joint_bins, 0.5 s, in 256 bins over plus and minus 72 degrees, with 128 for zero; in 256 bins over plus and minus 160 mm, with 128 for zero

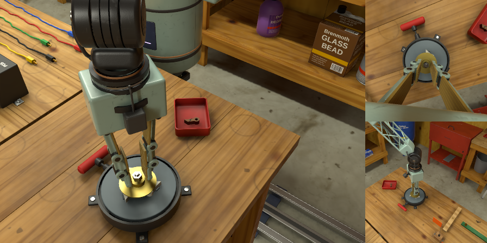R joints -38 44 95 0 41 155, 683 508 92, 0 0 -100, -89 46 0, 30. Torso joints 151. Camera 963 853 660, -55 -45 -70, -62 78 -1

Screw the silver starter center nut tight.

128 123 127 128 133 128 101 128
